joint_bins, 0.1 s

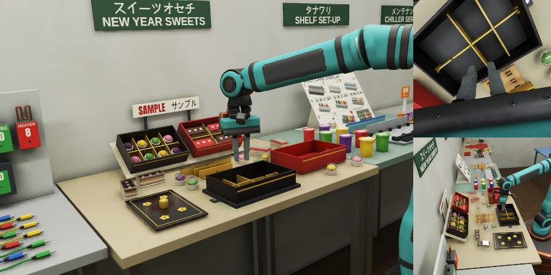R joints -38 -11 113 0 78 39, 434 297 939, 0 0 -100, 2 100 0, 20. Camera -618 602 1246, 96 -18 -22, -20 -98 -7

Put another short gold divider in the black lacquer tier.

129 134 122 128 127 156 46
